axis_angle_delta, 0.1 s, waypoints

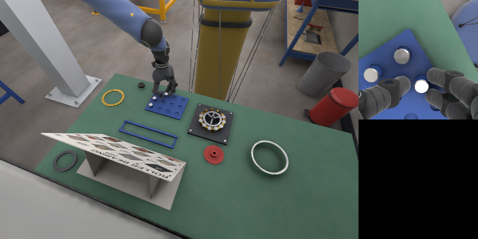R 435 -319 36, 0 1 -100, -67 74 1, 20, tips 0 -22 177, 15 21 178, -15 21 179. Base. Camera 1049 -172 707, -56 -6 -83, -11 99 0

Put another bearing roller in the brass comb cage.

position: -0.1 0.1 0.0; rotation: 0.75 -0.66 -0.08 0.1; gripper: 1.9; thumb: 0.0 0.2 0.0; index: 0.0 -0.2 0.0; middle: 0.0 -0.3 0.0
base: 0.0 0.0 0.0
